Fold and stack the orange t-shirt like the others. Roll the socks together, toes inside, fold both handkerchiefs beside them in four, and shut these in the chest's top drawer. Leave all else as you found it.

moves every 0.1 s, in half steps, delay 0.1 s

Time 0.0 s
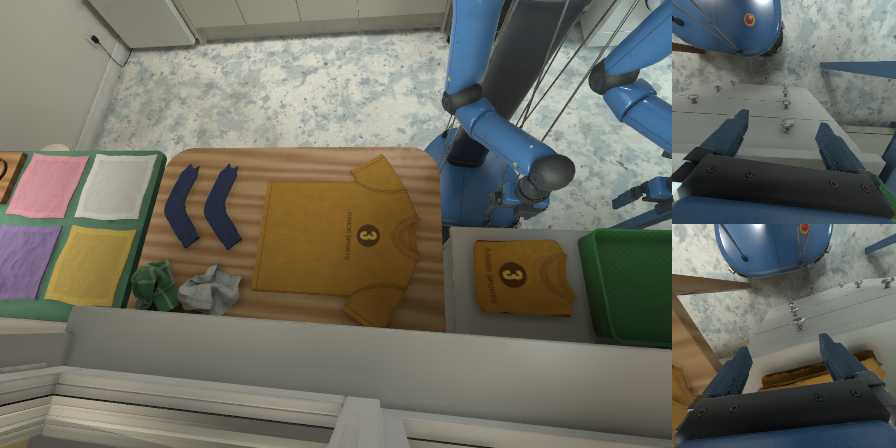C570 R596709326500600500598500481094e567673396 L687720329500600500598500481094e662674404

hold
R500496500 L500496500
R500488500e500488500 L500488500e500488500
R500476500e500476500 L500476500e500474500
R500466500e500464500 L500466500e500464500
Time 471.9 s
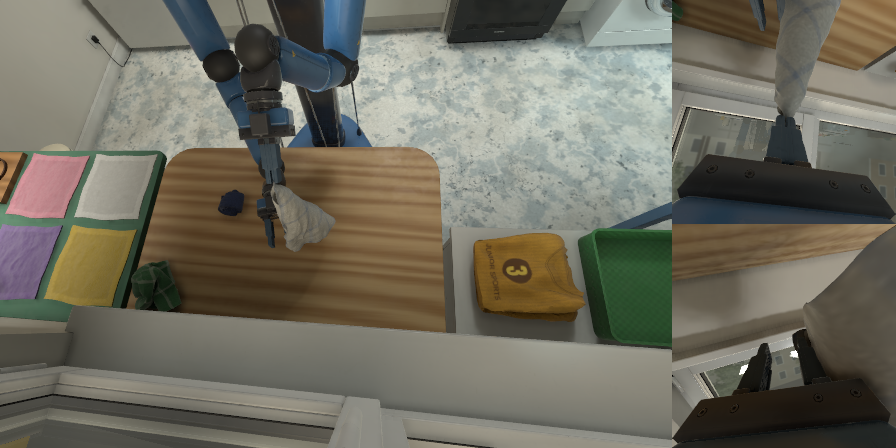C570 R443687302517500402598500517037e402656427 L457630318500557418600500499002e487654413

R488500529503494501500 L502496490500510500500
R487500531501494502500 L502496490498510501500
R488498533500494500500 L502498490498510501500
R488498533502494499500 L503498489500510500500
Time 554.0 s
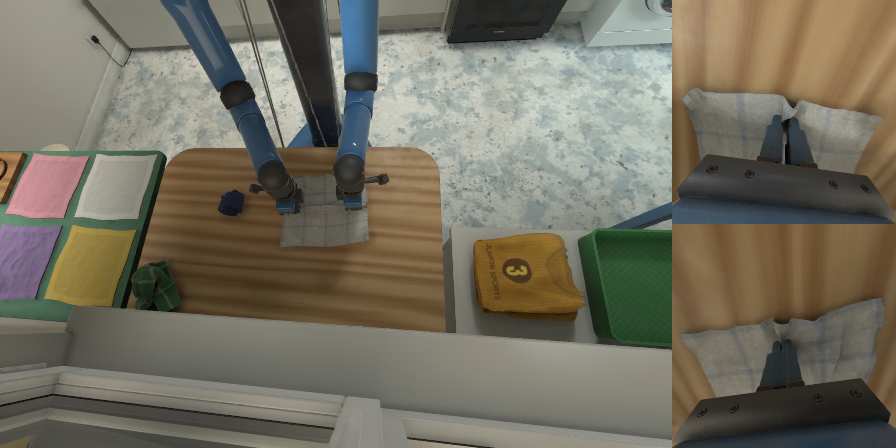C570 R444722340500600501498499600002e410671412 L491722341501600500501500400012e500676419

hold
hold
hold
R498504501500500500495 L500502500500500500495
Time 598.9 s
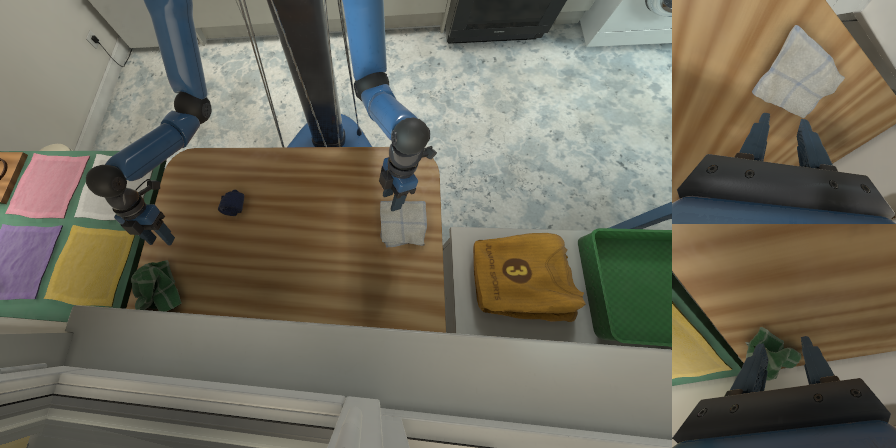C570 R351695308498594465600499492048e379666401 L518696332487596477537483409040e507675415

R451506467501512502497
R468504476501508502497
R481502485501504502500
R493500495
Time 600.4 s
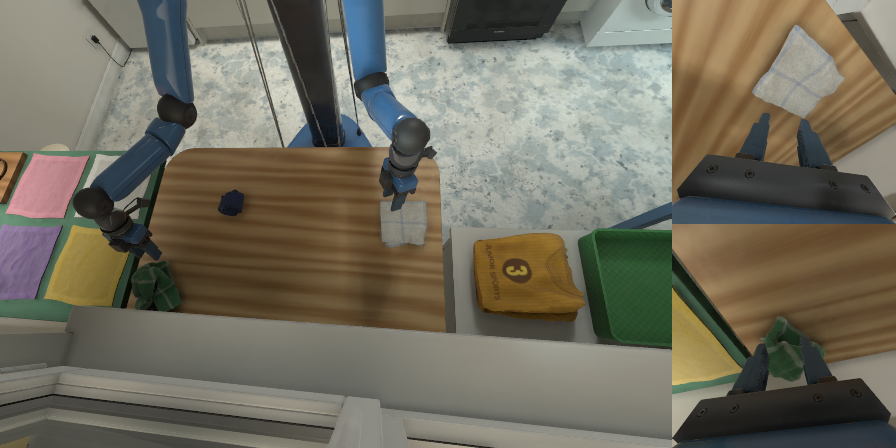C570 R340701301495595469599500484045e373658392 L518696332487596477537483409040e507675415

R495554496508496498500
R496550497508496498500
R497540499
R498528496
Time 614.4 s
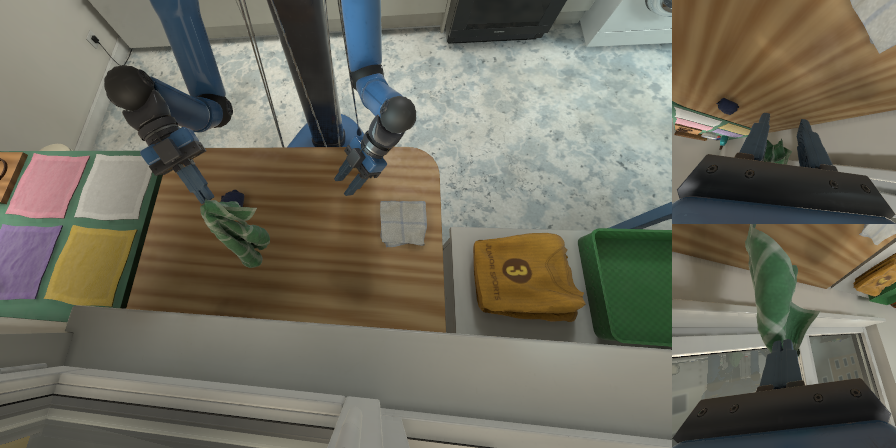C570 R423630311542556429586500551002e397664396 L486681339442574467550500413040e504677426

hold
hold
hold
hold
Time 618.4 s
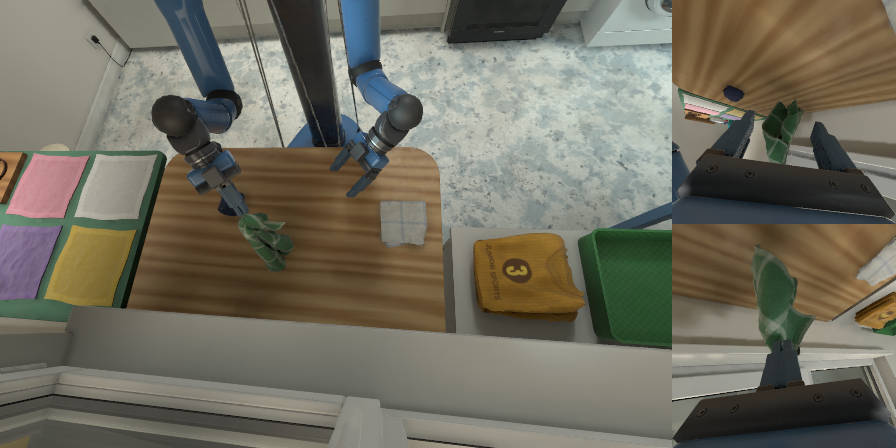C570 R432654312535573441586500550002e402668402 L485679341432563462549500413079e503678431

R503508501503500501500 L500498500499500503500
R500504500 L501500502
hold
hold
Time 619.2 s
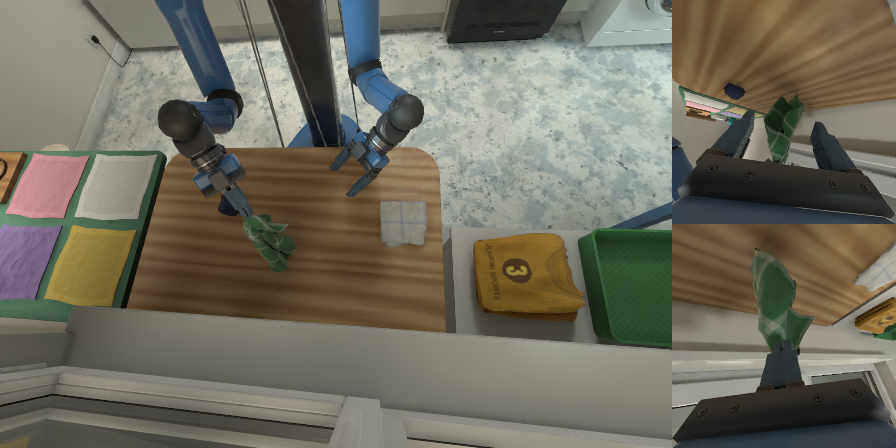C570 R433656312534574443586499551002e402668403 L485679341431562462549500413079e503678431

hold
hold
hold
hold
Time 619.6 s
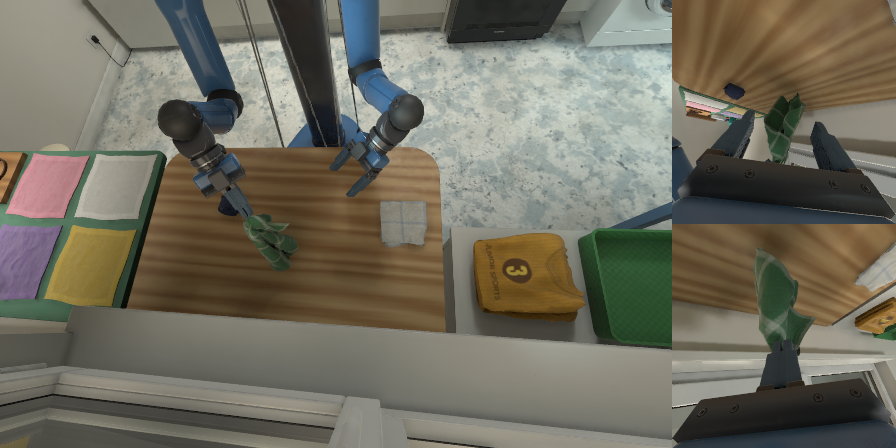C570 R433656312534574443586499551002e402668403 L485679341431562462549500413079e503678431

hold
hold
hold
hold
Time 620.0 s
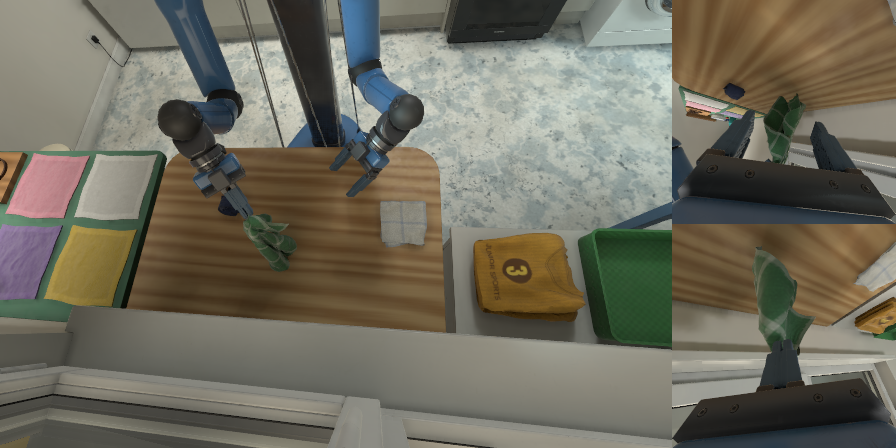C570 R433656312534574443586499551002e402668403 L485679341431562462549500413079e503678431

hold
hold
hold
hold
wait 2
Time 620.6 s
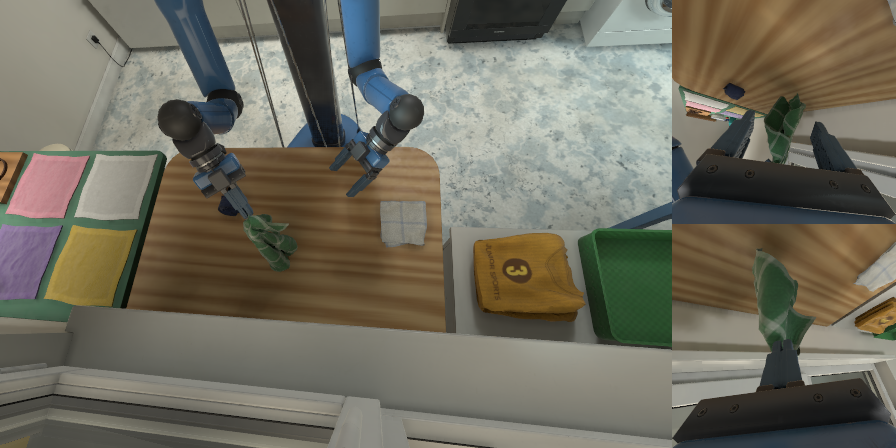C570 R433656312534574443586499551002e402668403 L485679341431562462549500413079e503678431

R501496502 L500494500
R501484502e500486500 L500482500e500484500
R500466500e500468500 L500468500e500466500
R500452500e501456497 L500454500e500458500
R499446503e502454495 L498446501e502458495
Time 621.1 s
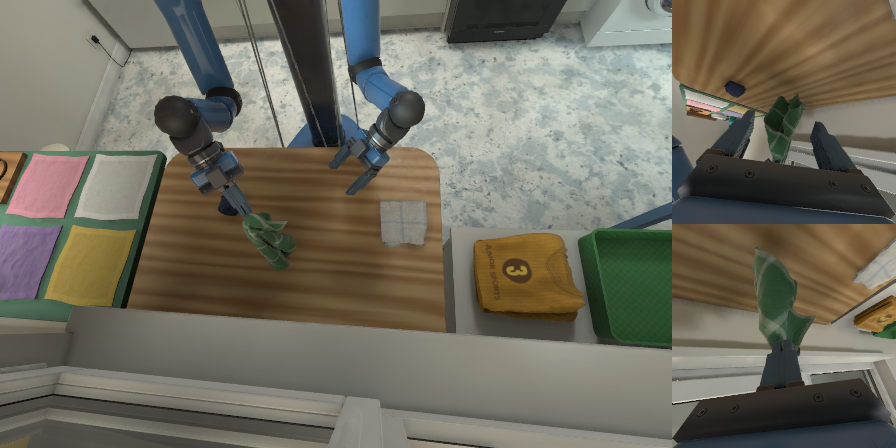C570 R433652312534574443586500551002e403664402 L485675341431562462549500413079e503674431

R500450500e501456497 L500450500e501458497
R500456500e500458500 L500458500e500458500
R500460500e501460502 L500460500e499458503
R500464500e500460504 L500464500e499458503
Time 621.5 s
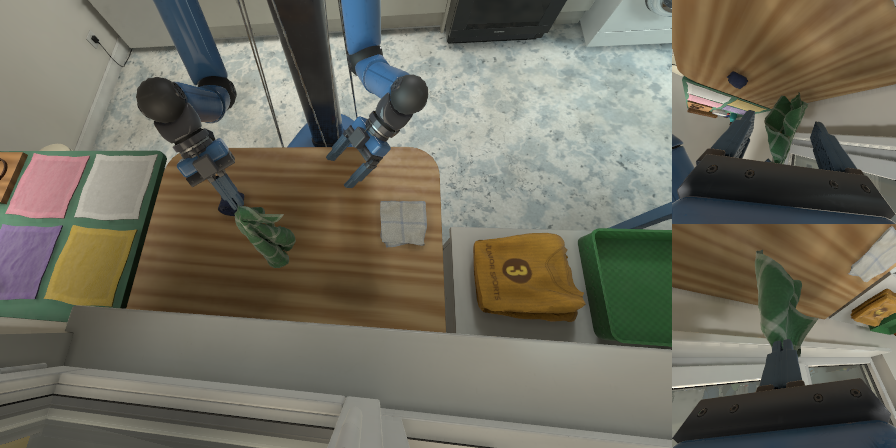C570 R433642312534574443586500551002e403654402 L485664341431562462549500413079e504665430

R500474500e498466510 L500474500e497462508
hold
hold
hold
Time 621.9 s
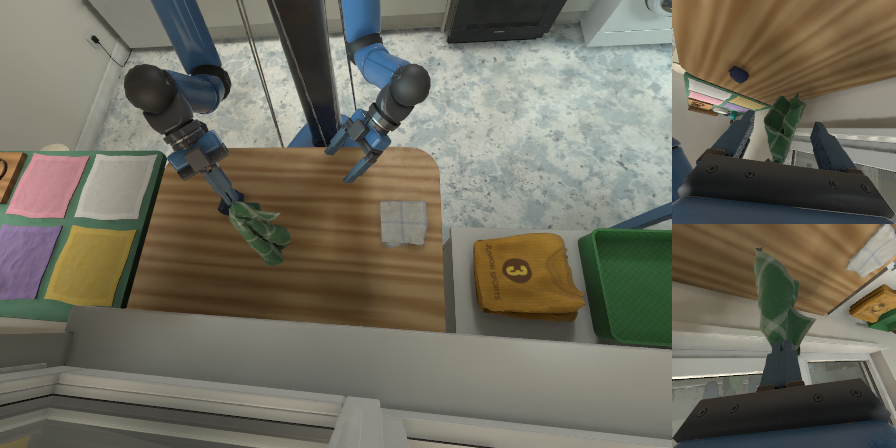C570 R433636312534574443586500551002e402647403 L485658341431562462549500413079e503657431

L500498500
hold
hold
hold
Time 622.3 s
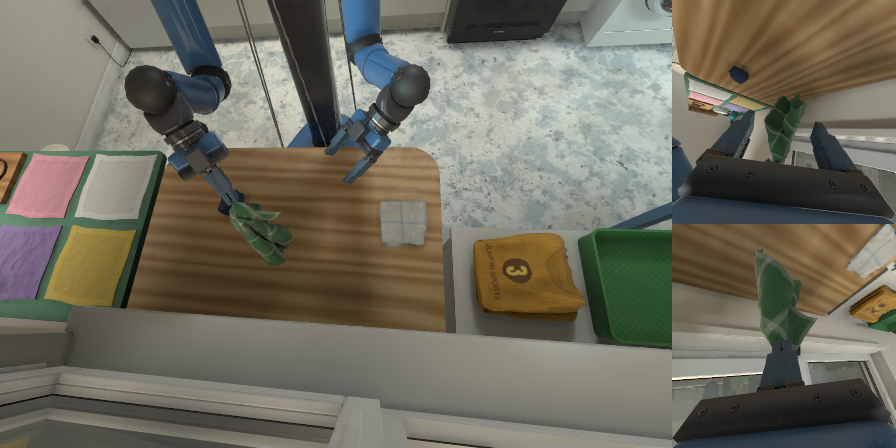C570 R433636312534574443586499551002e403648403 L485659341431562462549500413079e503658431

hold
hold
hold
hold
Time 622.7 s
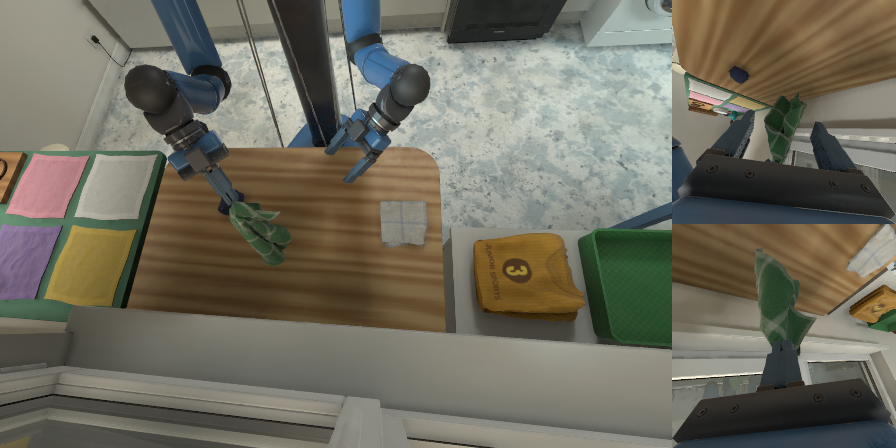C570 R433636312534574443586499551002e403648403 L485658341431562462549500413079e503658431

hold
R503498501 L498502501500496500500
R507496501 L497504499500492500500
R513494500 L495506498500488500500
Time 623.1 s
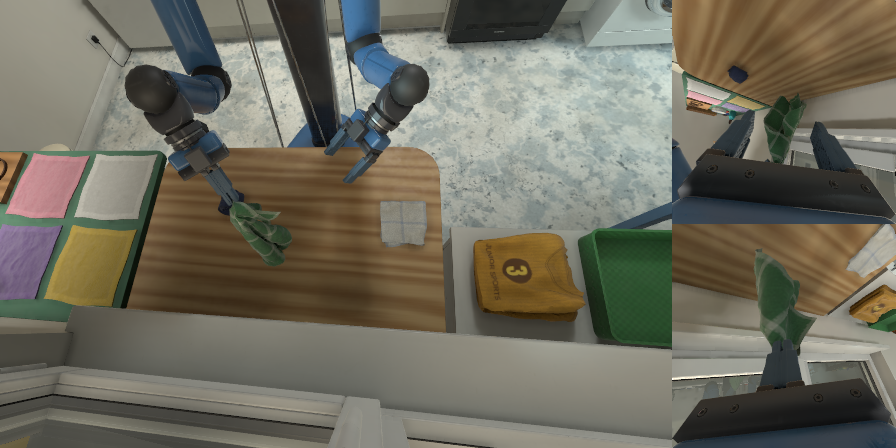C570 R434636312534574443586499551002e403648403 L484659341432562461550500414079e503658432

R517494498498502501500 L494508496500482500497
R520492499 L494512496500474500500
R521490501500502500500 L494514496502470499500
R522490500499502498500 L492514497502470499497
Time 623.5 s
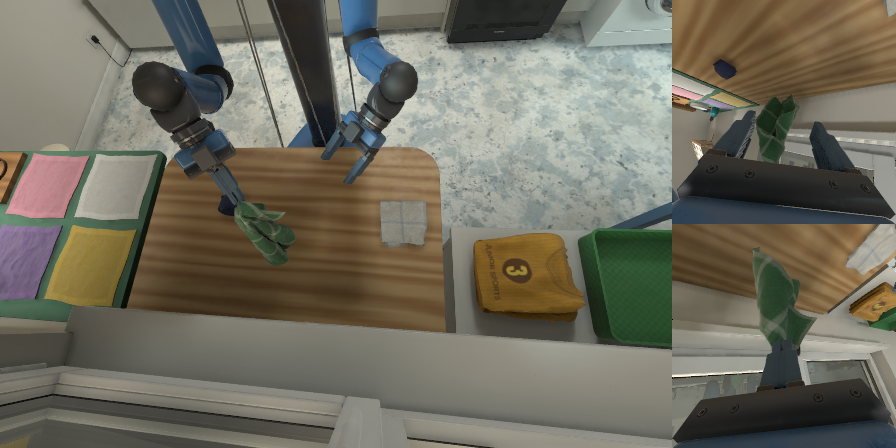C570 R437635312533574442587500550002e404647402 L483661340439562451563501423076e501658438

R524492499499502498500 L491514496500470500496
R524492499500502500500 L491516496500470500500
R524490499500502500500 L494516496499470498500
R524490499500502500500 L494514496499470498500
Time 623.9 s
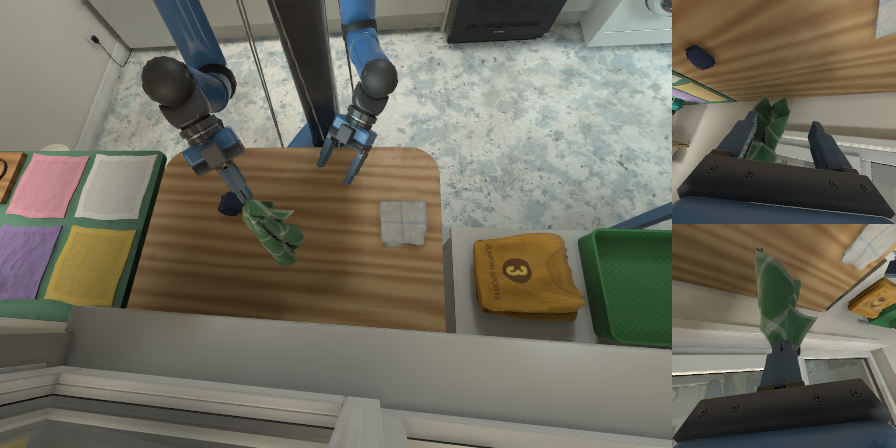C570 R443633312532574441588500548002e407646401 L481665339452563439579501439072e500657448

R526490498498502501500 L492514497502470499496
R524490499498502501500 L493514499502470499500
R524490499499502498500 L493514499500470500497
R524490499499502498500 L493516499500472500500
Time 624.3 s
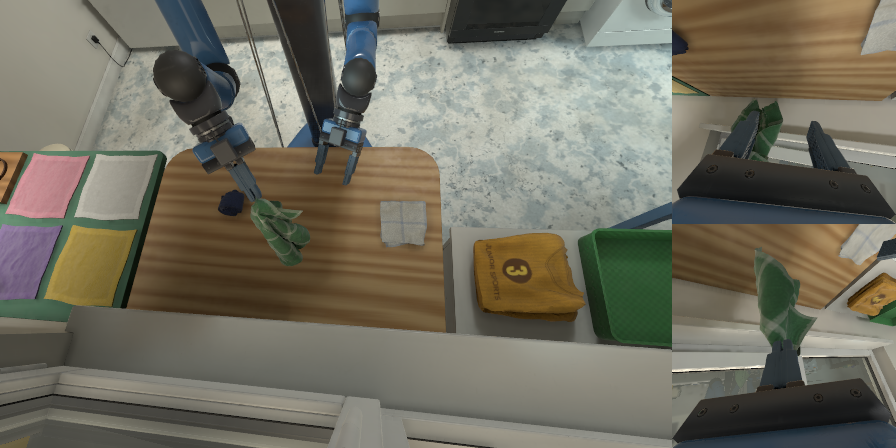C570 R448631311531574440589500546002e410645399 L480668338468564430591500459065e503656455

R524490499500502500500 L495516498500472500500
R524490499500504500500 L493516499502470499500
R526492498 L493516499502470499496
R526492498 L494514496500470500500
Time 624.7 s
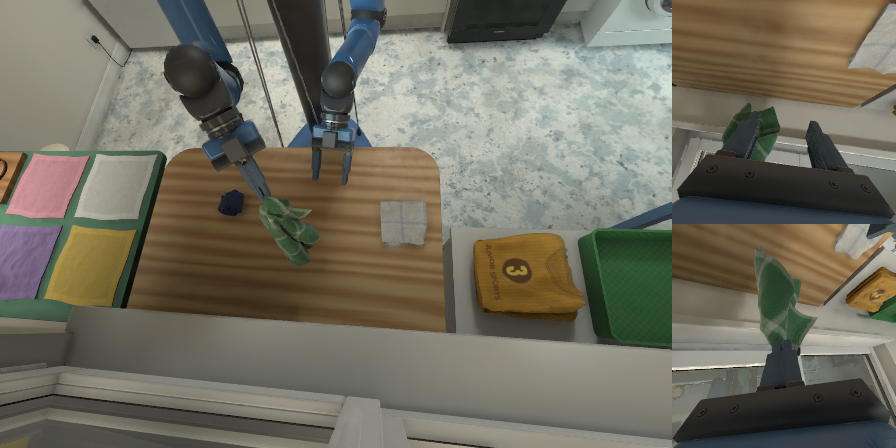C570 R454629311530573439590500544002e414643398 L478672338485564425598500480061e507655457

R528490497498502501500 L494516496500470500500
R535492498498504501500 L491516496497472499500
R539494498499504498500 L489516492495472498500
R546494499499504498500 L489516488492474497500
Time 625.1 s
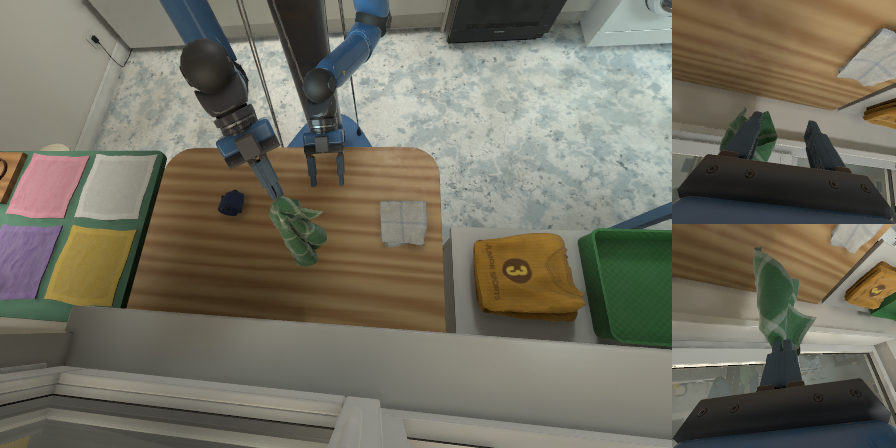C570 R461627310529573438591501542002e418641397 L476675337502563422600499502061e510656453

R550494497499504498500 L487516484488476499497
R553494498498504501500 L487516484488478499500
R555494497498504501500 L487516484487478497496
R555496497499506498500 L487516484487476497500
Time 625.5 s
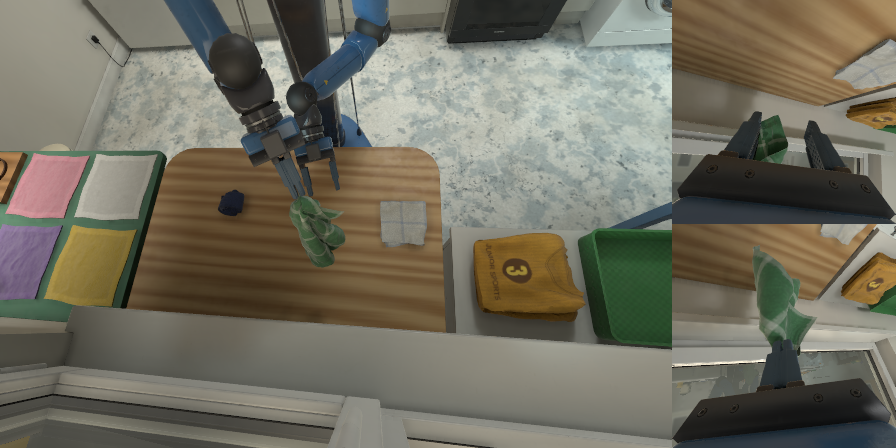C570 R472626309527572436592501539002e424639396 L473679334517556419598499520060e510657446

R553496498499506498500 L487518484487476497500
R548494498 L488516486487478497500
R544496498500504500500 L493514486487480496500
R535498498 L496510484483488493500
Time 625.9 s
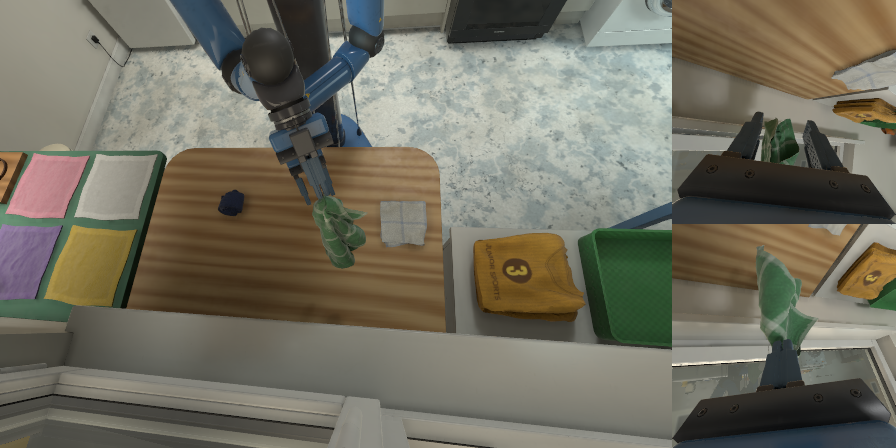C570 R483625308525572435593500536002e431635395 L471683330533547418593500537057e505658439

R526498498 L500508482477494490500
R521498501 L503506485473496487500
R514498502 L504504487473498487500
R511500499 L504502487477500490500
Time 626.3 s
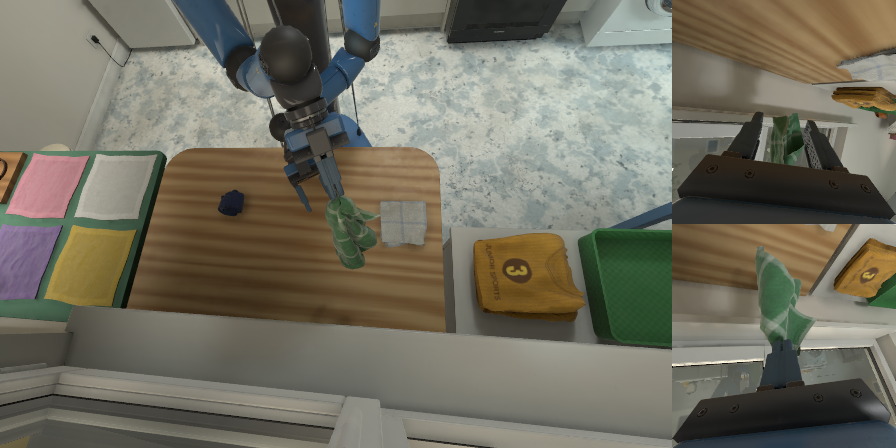C570 R489625308524572435594500535002e435632395 L471684326541529413591499542057e502658435

R509500500 L503502489480500492500
R509498500 L503502492486498494500
R506498499 L502502495491498496500
hold
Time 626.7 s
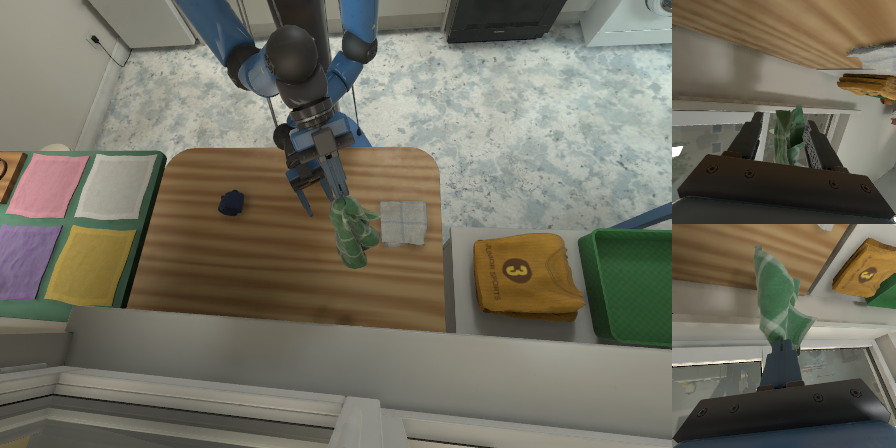C570 R491625308524572435594500535002e436632395 L472685324543515411590500543057e500658434

hold
hold
hold
hold
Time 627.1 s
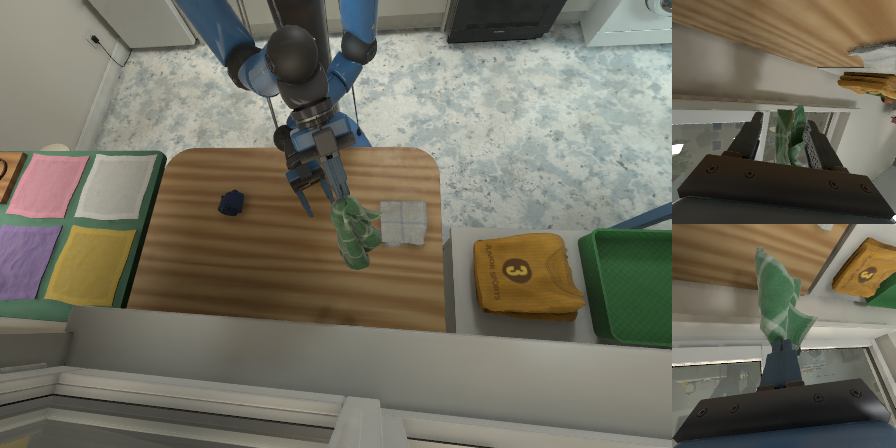C570 R491625308524572435594500535002e436631395 L472685324543514411590500543057e500658433

hold
hold
hold
hold
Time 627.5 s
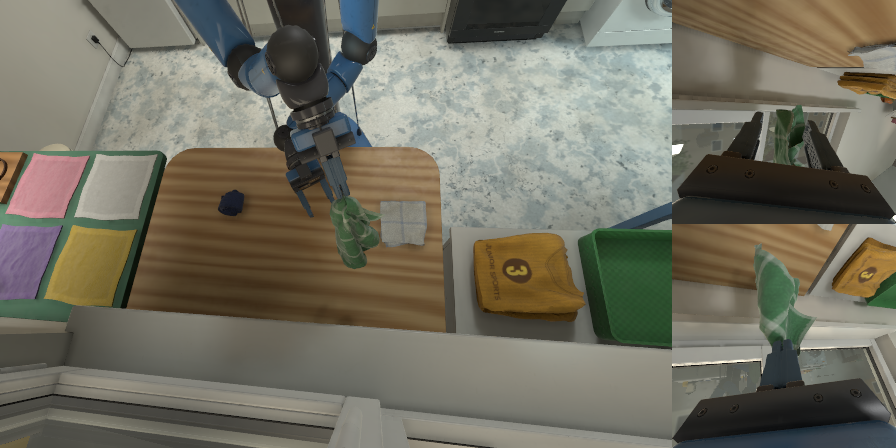C570 R491625308524572435594500535002e436631395 L472685324543514411590500543057e500658433

hold
hold
hold
hold
